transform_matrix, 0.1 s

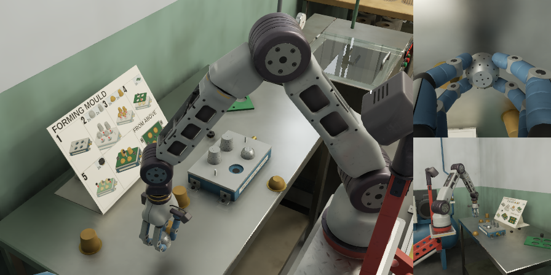R 693 280 67, 1 1 -100, 0 100 1, 23, tips 19 -19 146, 18 20 146, -18 21 146, -18 -21 146. Base. Camera 185 892 981, 42 -68 -60, -85 -52 0
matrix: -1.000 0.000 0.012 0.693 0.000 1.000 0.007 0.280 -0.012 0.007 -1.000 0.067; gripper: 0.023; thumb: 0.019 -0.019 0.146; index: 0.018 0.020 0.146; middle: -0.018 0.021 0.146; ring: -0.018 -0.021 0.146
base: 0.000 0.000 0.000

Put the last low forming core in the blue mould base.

matrix: -1.000 0.001 0.010 0.689 0.001 1.000 0.004 0.225 -0.010 0.004 -1.000 0.084; gripper: 0.009; thumb: 0.018 -0.009 0.142; index: 0.018 0.005 0.140; middle: -0.018 0.008 0.142; ring: -0.018 -0.005 0.140
